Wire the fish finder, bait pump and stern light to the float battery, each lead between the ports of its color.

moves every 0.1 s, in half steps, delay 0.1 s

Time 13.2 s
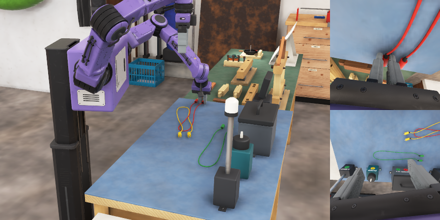C521 R517587624500600500511500599094e458553568 L550689766513590542404500529013e491592787

hold
L500474500
L501446494500502500500e479488512
L505430460500518500500e486480505
L509434420500536500500e505472486
L514450385500550500500e529470466
L515466367500556500500e540472457
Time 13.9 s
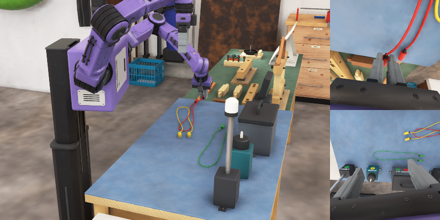C521 R517587624500600500511500599094e458553568 L551679759518590540408500540013e490588787

L518480357500558500500e551478446
L516486355500558500500e553482440
L516490355500558500500e554486434
L514492353498558500500e552490432
L516494353498558500500e550496430
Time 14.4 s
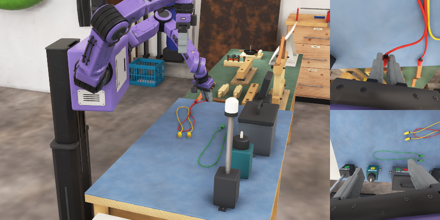C521 R517587624500600500511500599094e458553568 L555675733531589532429499570013e499584777

L517496351498558500500e548500428
L518498353498558500500e546506428
L518498353498558500500e542510425
L518500353498560500500e540516425
L518502353500560500500e536520425
